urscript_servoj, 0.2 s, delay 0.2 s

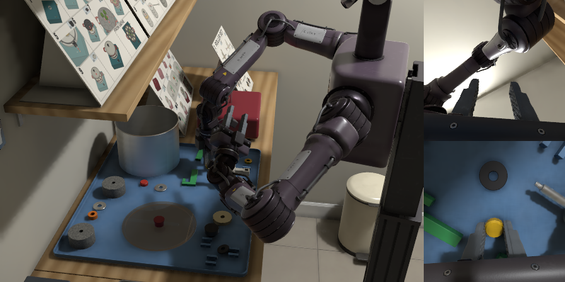R joints 100 7 -126 81 -57 15 116, 510 -37 17, 0 0 -100, -75 66 0, 24. L joints 45 64 -89 116 39 50 28, 390 48 279, 8 -86 50, 69 41 59, 42. Torso joints 765. Base. Camera -1 1326 1008, 29 -80 -52, -94 -35 1
servoj([1.7451, 0.1307, -2.2030, 1.4120, -0.9862, 0.2605, 2.0260]) # right
rq_move(198) # right
servoj([0.7852, 1.1179, -1.5611, 2.0331, 0.6777, 0.8654, 0.4895]) # left
rq_move(157) # left
set_torso([0.765])
set_base([0.000, 0.000, 0.0000])

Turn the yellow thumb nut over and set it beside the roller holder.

servoj([1.7438, 0.1400, -2.2016, 1.4248, -0.9787, 0.2493, 2.0291]) # right
rq_move(161) # right
set_base([0.000, 0.000, 0.0003])
